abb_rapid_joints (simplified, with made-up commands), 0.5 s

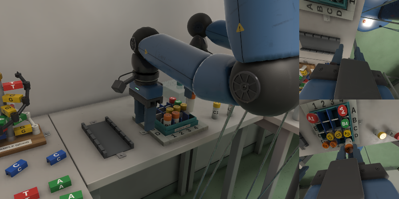R joints -40 -6 110 0 -104 40, 321 -14 135, 0 0 -100, 0 -100 0, 26. L joints -1 -27 123 0 -95 -89, 268 211 113, 0 0 -100, -100 0 0, 38. Torso joints 819. Base. Camera -217 525 452, 75 -51 -42, -55 -84 3
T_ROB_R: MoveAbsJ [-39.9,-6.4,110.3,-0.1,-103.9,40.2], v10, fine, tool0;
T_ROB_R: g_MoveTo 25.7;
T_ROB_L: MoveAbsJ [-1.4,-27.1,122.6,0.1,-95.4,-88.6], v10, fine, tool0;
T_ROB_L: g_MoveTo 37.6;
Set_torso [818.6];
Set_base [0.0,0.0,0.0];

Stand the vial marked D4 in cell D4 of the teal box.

T_ROB_R: MoveAbsJ [-39.8,-6.8,101.6,-0.1,-94.7,40.1], v150, fine, tool0;
T_ROB_R: g_MoveTo 0.5;
Set_base [-0.1,0.1,0.0];
